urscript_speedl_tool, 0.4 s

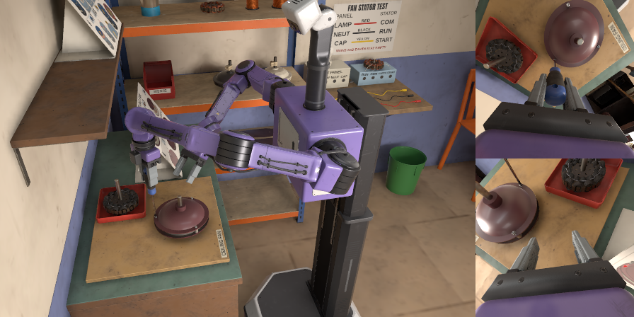R -217 902 1258, -47 71 -52, -74 0 68, 66. L -292 768 1058, -1 100 -1, 69 0 -73, 33. Base. Camera 988, -1 55 84, 100 1 0

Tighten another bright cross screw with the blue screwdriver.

speedl(in_tool([0.000, 0.000, 0.000, 0.00, 0.00, 0.00]), a=5) # right
rq_move(76) # right
speedl(in_tool([-0.001, -0.001, -0.012, -0.04, 0.00, -1.63]), a=5) # left
rq_move(255) # left
set_base([0.000, 0.000, 0.000])
